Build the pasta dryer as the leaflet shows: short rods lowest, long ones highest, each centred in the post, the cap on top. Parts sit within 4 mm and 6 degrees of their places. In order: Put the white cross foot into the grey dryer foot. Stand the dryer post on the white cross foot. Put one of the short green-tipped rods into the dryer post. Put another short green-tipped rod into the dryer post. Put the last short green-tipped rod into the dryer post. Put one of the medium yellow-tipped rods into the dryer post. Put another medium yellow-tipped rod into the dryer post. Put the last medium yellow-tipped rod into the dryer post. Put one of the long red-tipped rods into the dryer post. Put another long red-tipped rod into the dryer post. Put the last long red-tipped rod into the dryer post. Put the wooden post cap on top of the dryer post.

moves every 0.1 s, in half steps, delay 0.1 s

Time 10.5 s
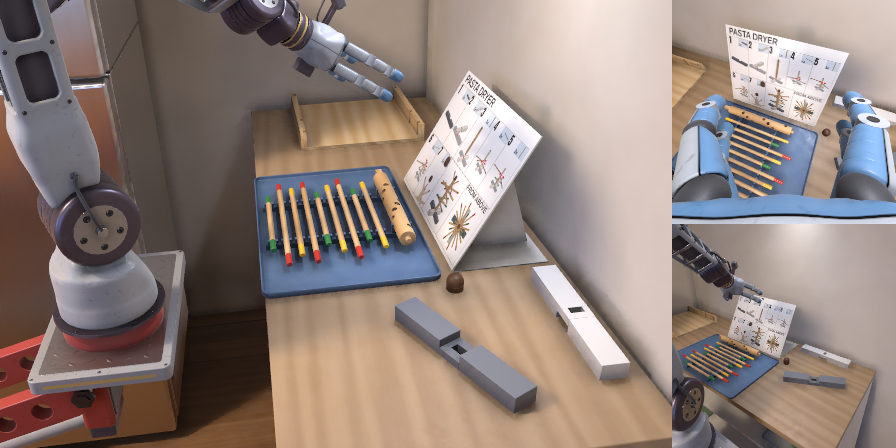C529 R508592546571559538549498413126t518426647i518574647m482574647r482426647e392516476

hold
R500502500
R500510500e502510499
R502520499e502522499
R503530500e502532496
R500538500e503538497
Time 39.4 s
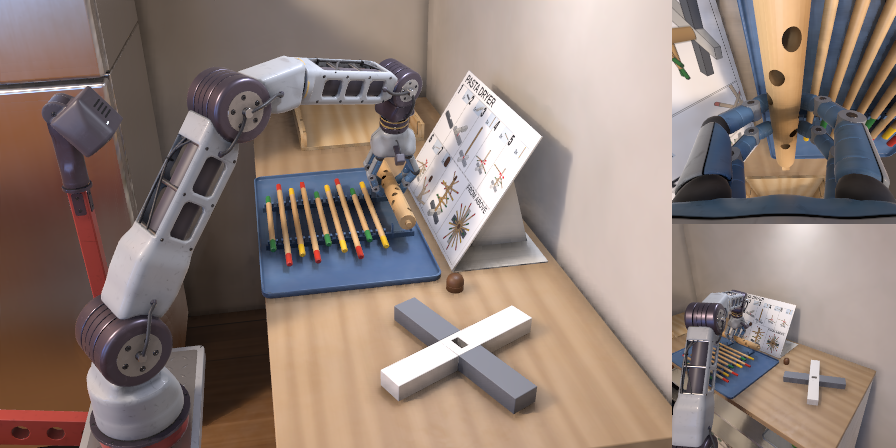C529 R522665593497598522401500487026t518480646i518522646m482522646r482479646e451595521

R500484500
hold
hold
R500488497
R501476492500500497500
R504470468498498488500
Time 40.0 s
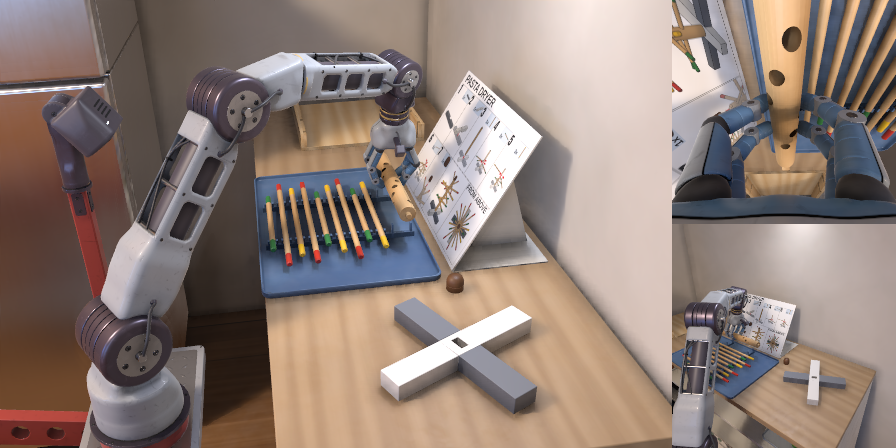C529 R522662593497598522401500487026t518480646i518522646m482522646r482479646e451594521

R510472440496496480500
R514472410494496471500
R516474391491496464500
R516476381489496462500
R516478378488496463500
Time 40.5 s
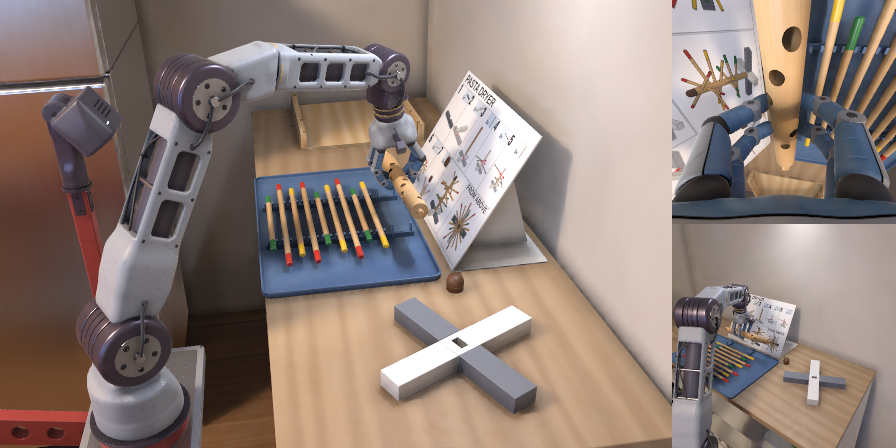C529 R526655574517597518403520484026t518480646i518522646m482522646r482479646e439584508

R515478376482496466500
R515478376479496468500
R515478376474496472500
R513478378471498475500
R513480378467500478500
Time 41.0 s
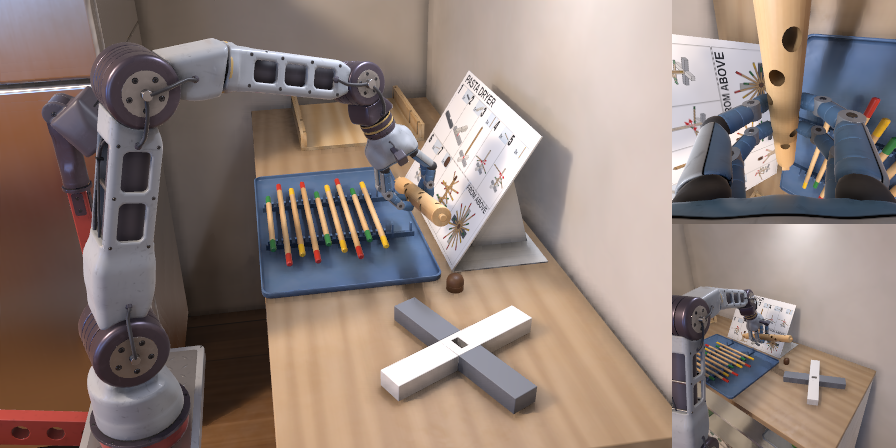C529 R530649540545589504414545474026t518480646i518522646m482522646r482479646e422576492

R513480378462500482500
R513480378456500484500
R513480378451500488500
R513476380442502493500
R514474382435504497500
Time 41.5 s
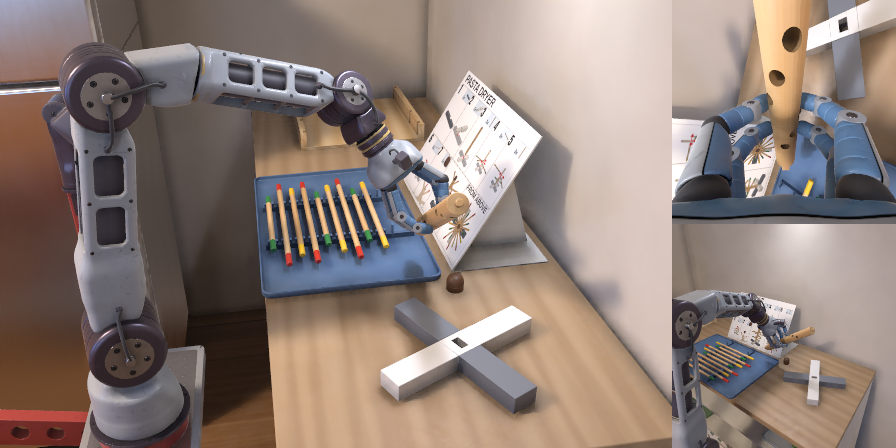C529 R534643506558577475422545456026t518480646i518522646m482522646r482479646e413575486

R516472391431508498500
R515470402428510500500
R513472419429512499500
R511478431438512497500
R508492450451510497500
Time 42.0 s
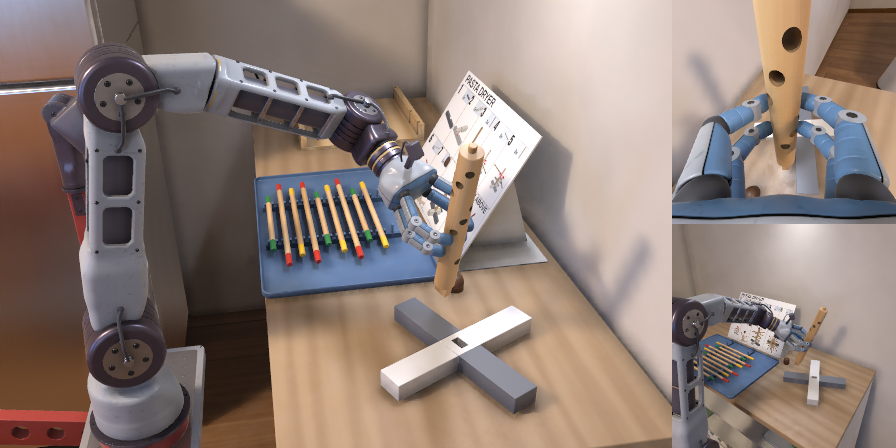C529 R537635477556547432419513443026t518480646i518522646m482522646r482479646e419576488

R506506466463508497500
R503524482477504498500
R501532492
R500524497497502500500
R500510497
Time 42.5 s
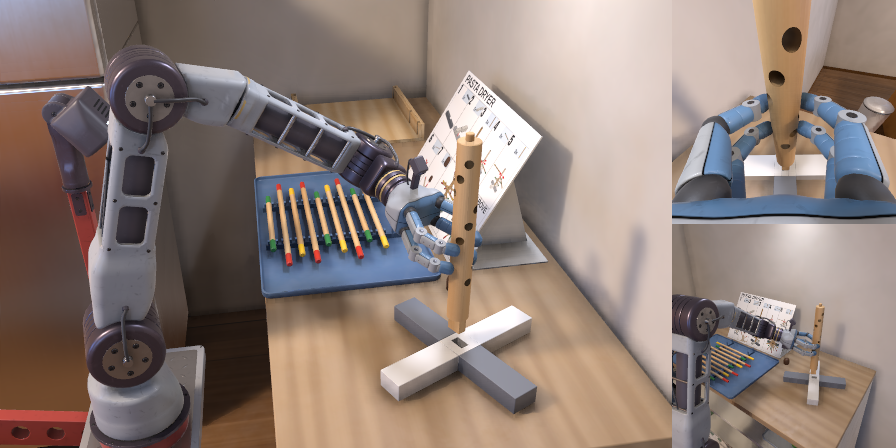C529 R538637468553525419416499445026t518480646i518521646m482522646r482479646e428578491

R500504500
hold
hold
hold
R502508496
R504516492502500499500
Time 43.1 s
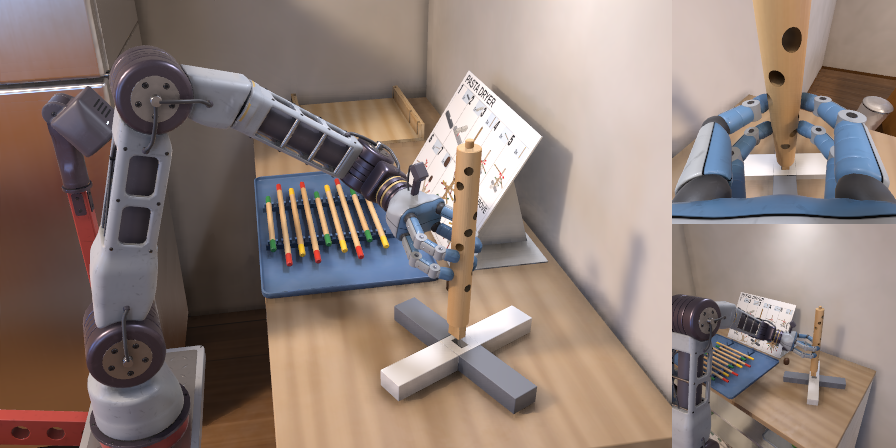C529 R539639468552524418416499446026t518480646i518521646m482522646r482479646e429578491

R504512492
hold
hold
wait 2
R498500501
R500504503
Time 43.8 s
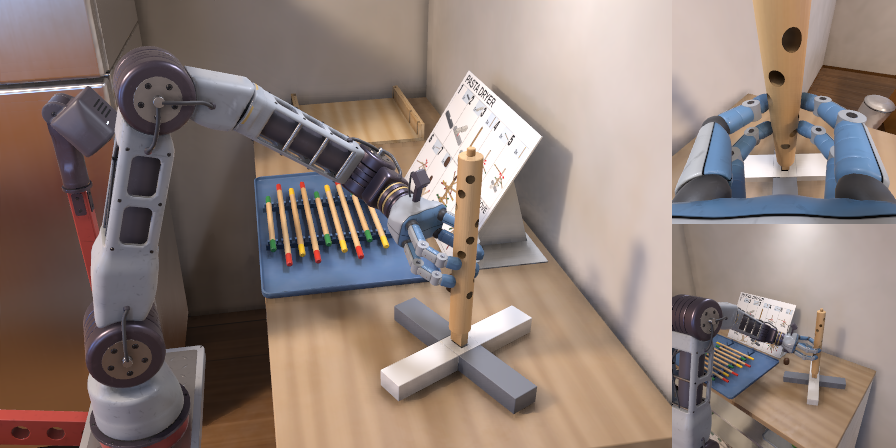C529 R539641467552525418416499446026t518480646i518521646m482522646r482479646e430578491

R501508502500500497500
R501512502
R500512500
R500512500
R500510500
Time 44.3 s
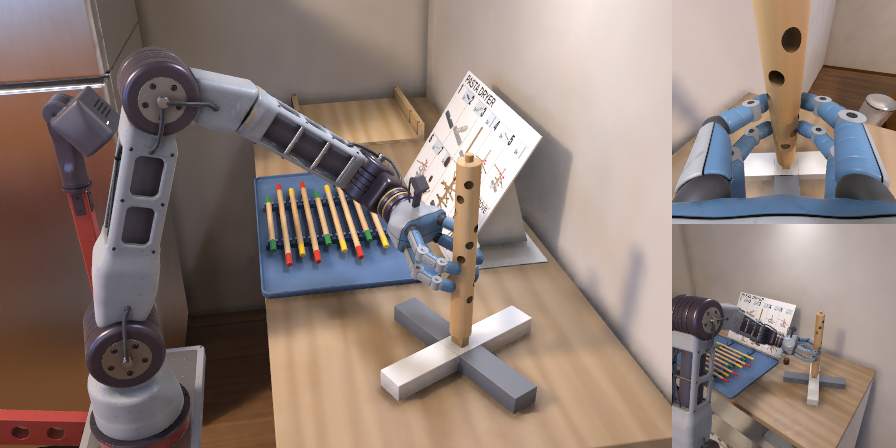C529 R539644467553524418416501446026t518480646i518521646m482522646r482480646e431579492

R500510500
R500512500
R499512498
R498510501
R500510500t500523490i500464481
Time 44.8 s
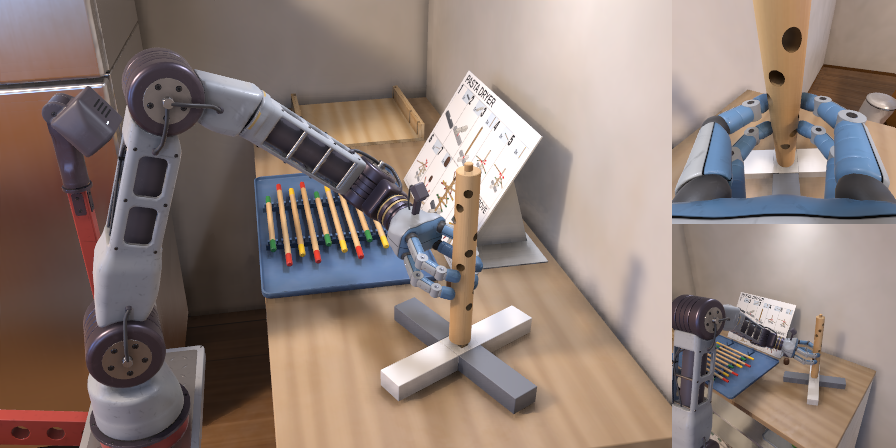C529 R539647467553524418416501446026t518480646i518521646m482522646r482479646e433579492

R500510500
R500510500
R500510500
hold
R500500500
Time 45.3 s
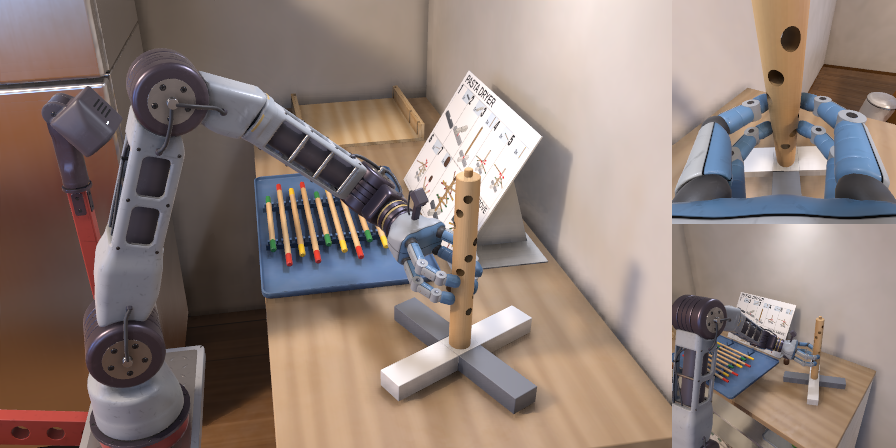C529 R539649467553524418416501446026t518480646i518521646m482522646r482479646e434580493

hold
R500500500
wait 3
R498500501t500517493i500473488m500474489r500525489
Rt500505499i500492498m500492498r500508498
Rt500499500i500500501m500500501r500500501
Ri500501500m500501500r500499500
Rt500500499
R498500501t500500499i500500499m500500499r500500499
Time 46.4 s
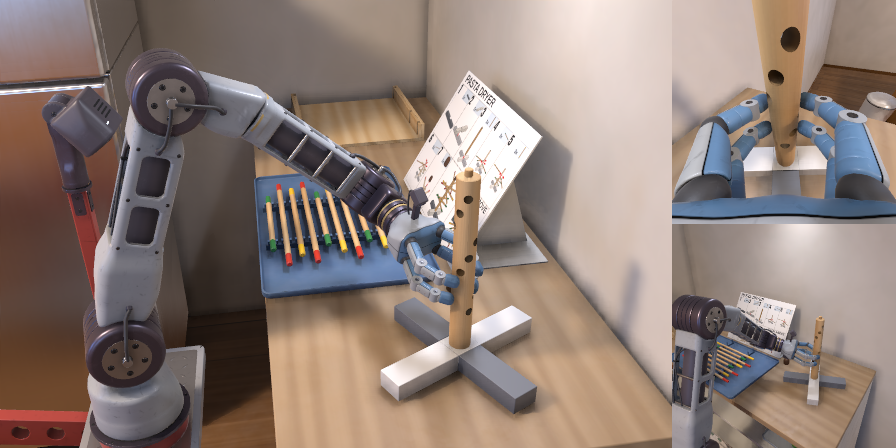C529 R539649468553524418416501446030t518477646i518523647m482524647r482477647e434580493

R495498507t500497499i500503499m500503499r500498499
R490494516t500492500i500507500m500508500r500492500
R480490532t500491500i500509500r500492500
R472488541t500494501i500506501m500505501
R477490538i500502500
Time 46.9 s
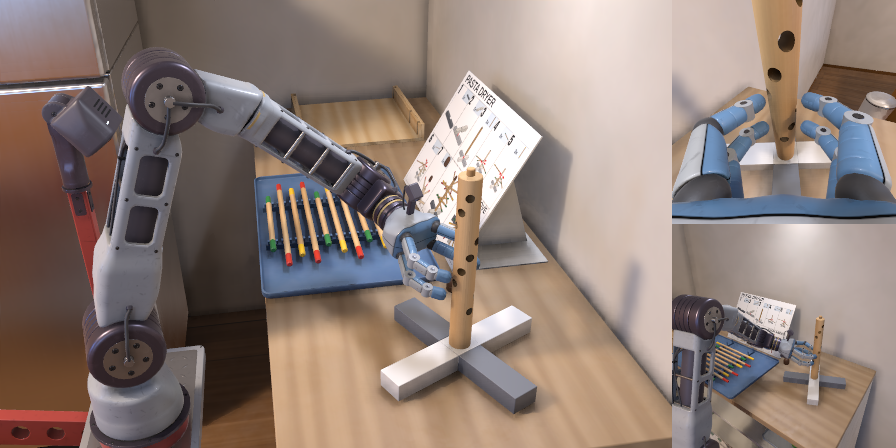C529 R537648471553524418416501446042t518471646i518529646m482529646r482472646e432579494

R484494524t500500501r500499500
R492496512i500499500
Rt500501500
hold
hold
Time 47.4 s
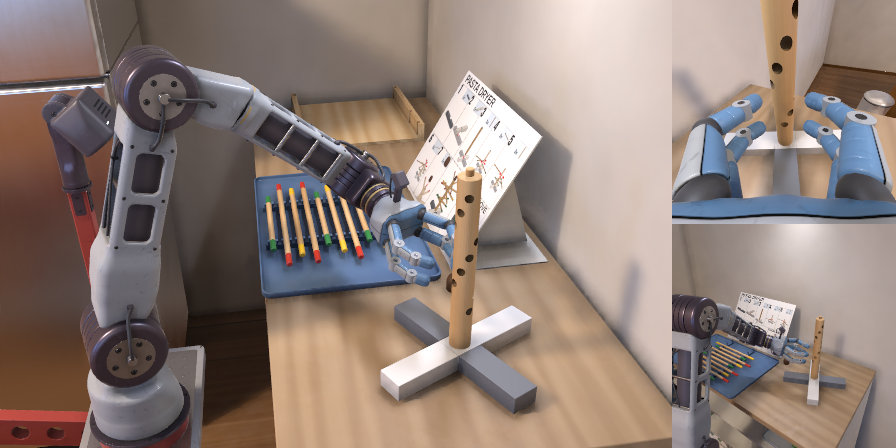C529 R533646477553524418416501446046t518469647i518531646m482531647r482469646e430578495

R495500504506500501500t500504500i500497500m500496500r500503500
R490502510515498503500t500507500i500493500m500493500r500506500
R481502521528494505500t500510500i500490500m500490500r500510500
R471502531539492507500t500511500i500489500m500489500r500511500
R457502546556492508500t500505500i500489500m500489500r500511500
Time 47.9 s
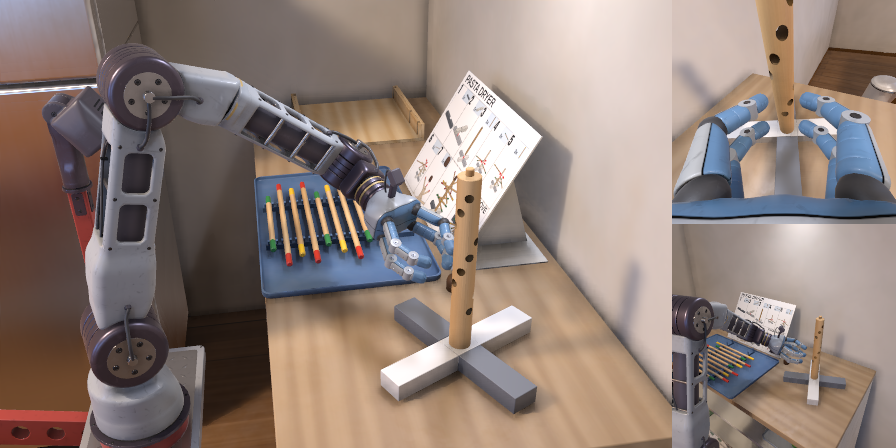C529 R530647481554537424417507444031t518477647i518524647m482524647r482475646e425577493

R448506559570490509500t500505500i500495500m500495500r500504500
R436506571577490509500t500504500i500496500m500496500r500505500
R429508580580492509500t500504499i500496499m500496499r500503499
R425508588576496510500t500508497i500488496m500488496r500512496
R425510591569500511500t500501500i500499500m500499500r500501500
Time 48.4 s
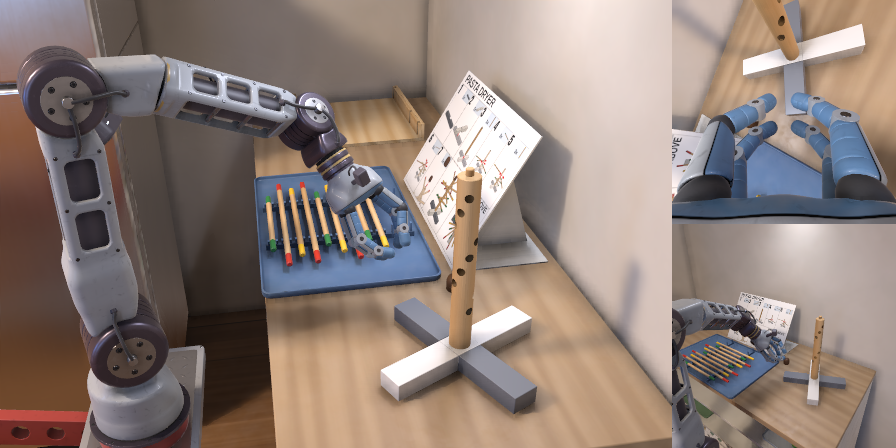C529 R513650500554578468420536452014t518485646i518515646m482515646r482485646e401574481

R423514592558502514500t500499501i500502501
R422514593551504518500
R423516595545506520500
R423516595540506524500
R423516595535506530500
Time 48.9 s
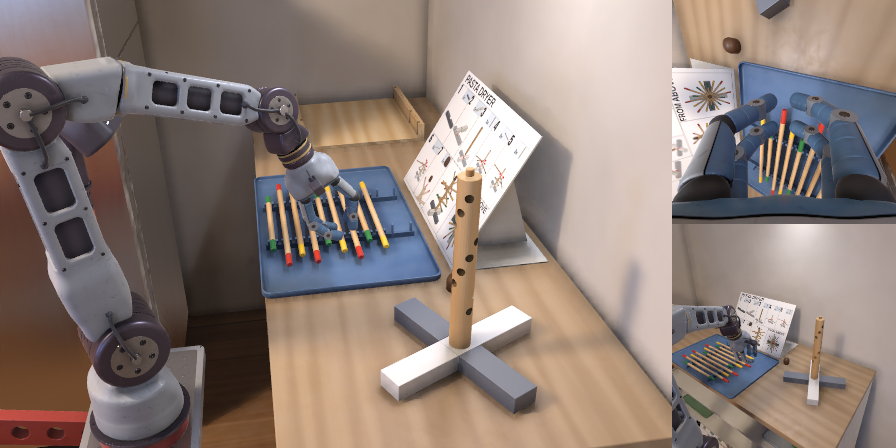C529 R493654526543590508413543476013t518485647i518514646m482514647r482485646e389575473

R422516593532504536500
R423516592527502542500
R423516592524502548500
R424516594521502553500
R426518590518500553500
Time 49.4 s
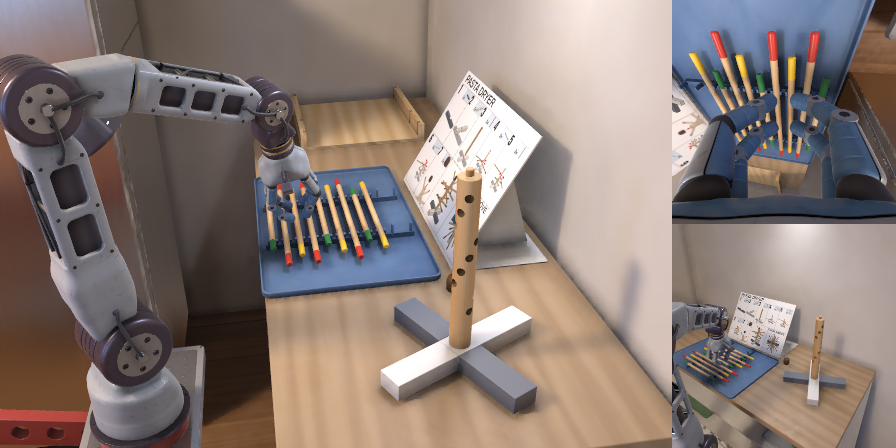C529 R471658552510595530402514488014t518485647i518515647m482515647r482485646e394575474

R440524578516498544500
R457530564511498532500
R476530546505500519500
R489524527502500509500
R496514511
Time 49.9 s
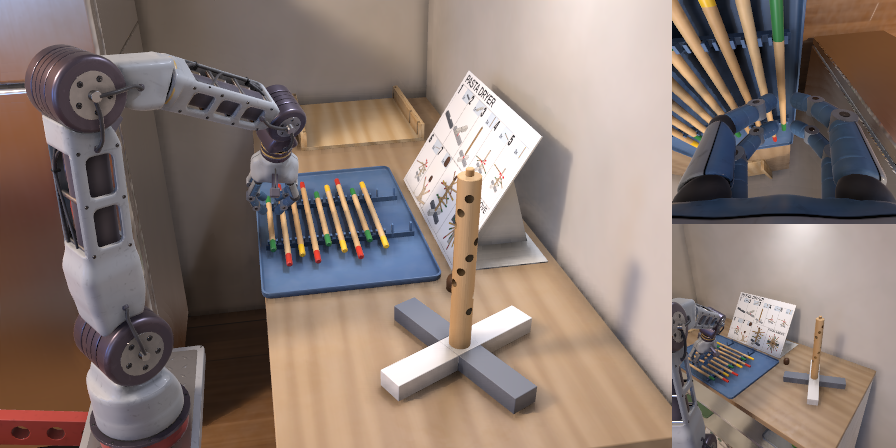C529 R458664570483590539402487487014t518485647i518515647m482515647r482485646e405574484

hold
hold
hold
R499506508
R497512518
R494522531
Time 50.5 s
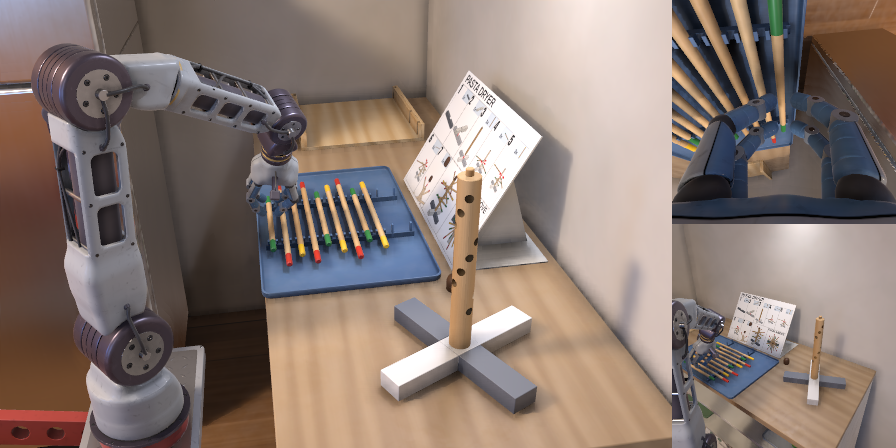C529 R458666572482590540402486487014t518485647i518515647m482515647r482485646e407574486

R492530538502500499500
R494536534
R495534525
R497530513
R498524504
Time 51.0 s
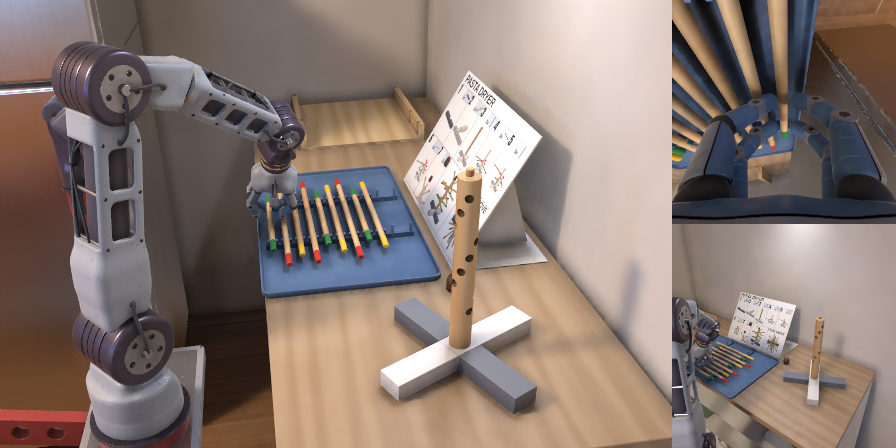C529 R456675580482590540402486487014t518485647i518515647m482515647r482485646e412575492

R500514500
hold
Rt501495502
hold
Rt501496502i500498500m500498500r500501500
R500510500i500495500m500495500r500504500
R500512500t500497501
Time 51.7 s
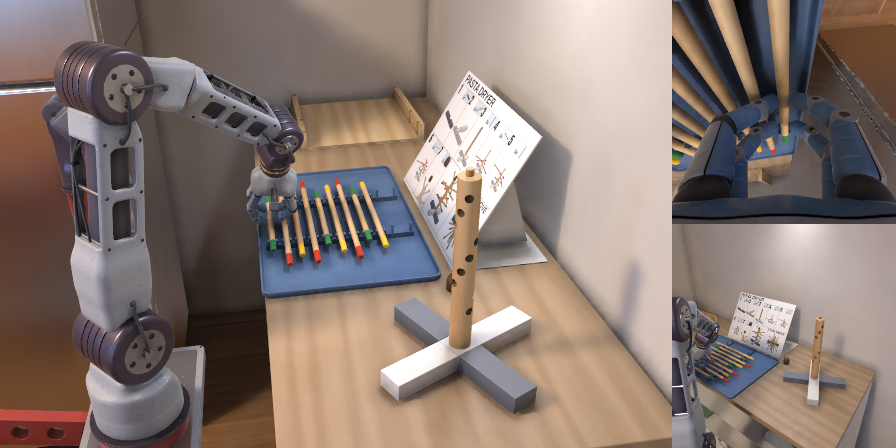C529 R456676580483590540402487487011t518488645i518515647m482514647r482485646e412575493

Ri500495500m500495500r500504500
Ri500500499m500495500r500504501
Ri500500499m500495500r500504500
Rm500495500r500505500
Ri500498499m500499499r500501499
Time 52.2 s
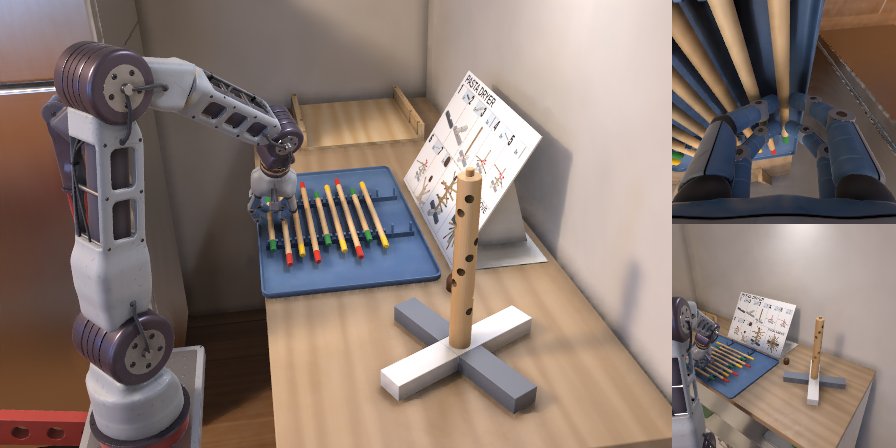C529 R456676580483590540402488487008t517489645i518513647m482507647r482491647e412575493

Rt501506498i500484494m500487493r500514493
Rt501515493i500472485m500474484r500526484
Rt501521489i500464478m500467477r500534478
R500504500r500532479
R500476500i500466479
R500448500
R499454498t500519490i500470482m500471481r500528482
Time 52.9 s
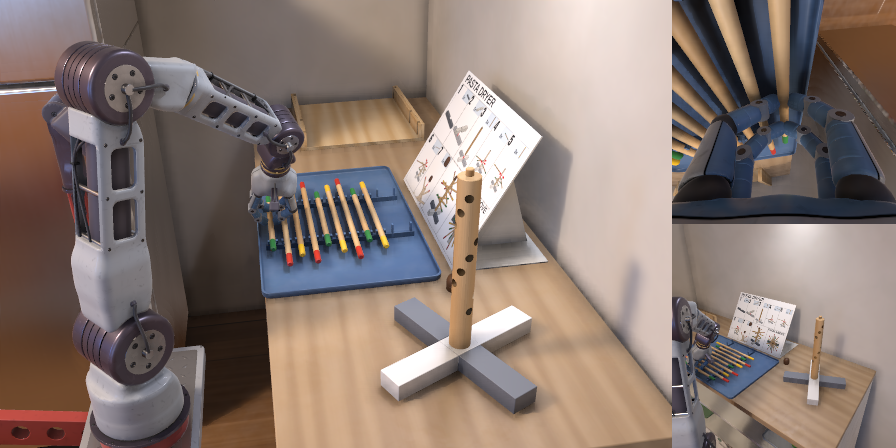C529 R456675580483590540402487487005t518489645i518511646m482504645r482495645e412575492

R500482500t500513494i500478489m500479488r500520489
R500498500t500508497i500485494m500485493r500513494
hold
R500498500r500514493
R500490500t500509496
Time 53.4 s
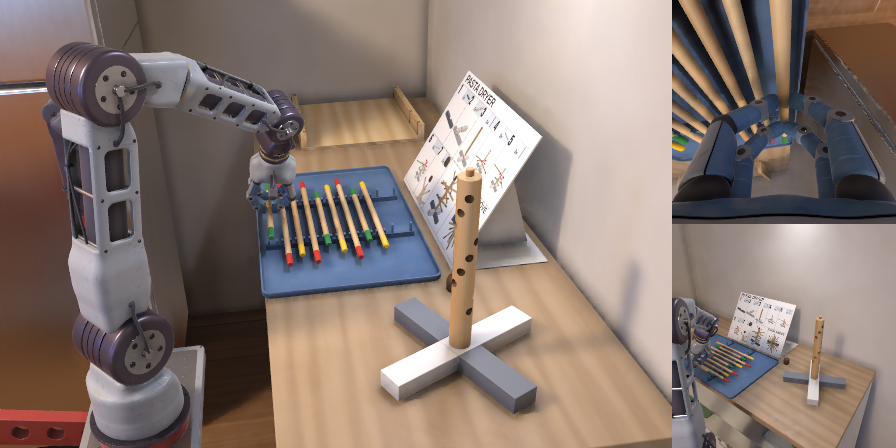C529 R456669580482590540402486487007t518489645i518511646m482505646r482494645e410575490

R503480497500502500500
R508476488500512500500
R515478477500524497500
R523484465500540497500
R533488455499552498500
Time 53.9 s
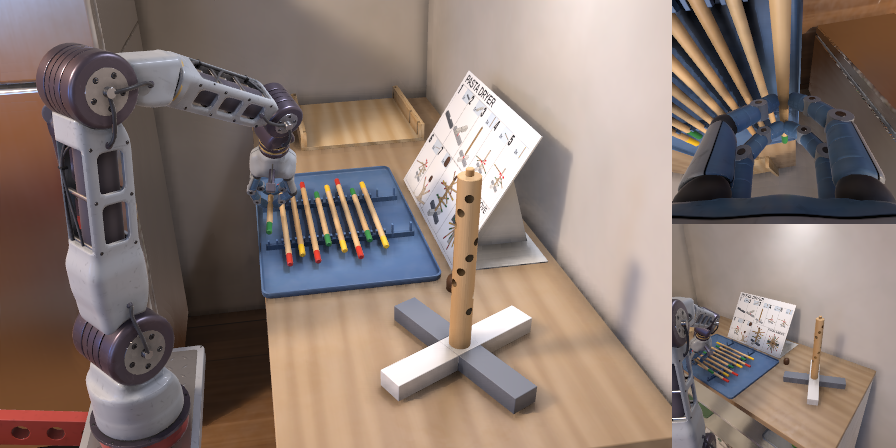C529 R458664577487590542401487496007t518489645i518511647m482505646r482494645e407574487

R541490443499562498500
R546492436500570500500t500512495i501481491m500481490r500518491
R550492432501574502500t500515493i501477488m500478487r500521488
R552492431501574502500t500517492i501474486m500475485r500524486
R552490428503574503500t500519490i501471483m500472482r500527483
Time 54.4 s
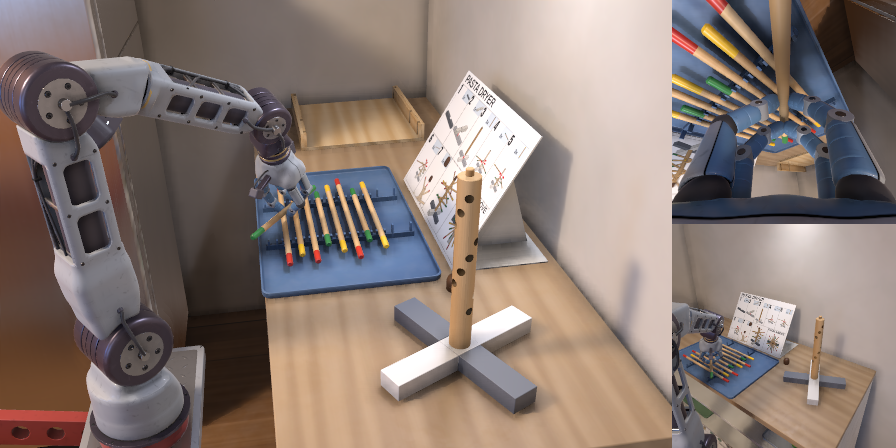C529 R470662562512590542416487552006t518489645i518511646m482505646r482494645e397575476

R554490424505574506500t500521488i501468480m500469479r500530480
R556492423508574506500t500522488i501466479m500468478r500532479
R557492424509574505500i501466479
R557492424511574504500i501466479r500531479
R556492423513574503500
